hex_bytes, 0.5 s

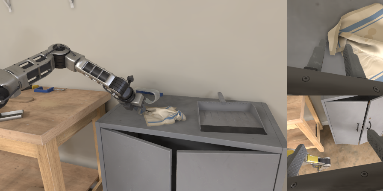R -317 71 267, 27 56 78, 95 -5 -30, 110. L -30 373 914, 35 71 61, 87 0 -49, 32. Camera 1306, -1 32 95, 100 3 0

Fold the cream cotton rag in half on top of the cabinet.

8008008008008008000007EF7FF812800800800D0E
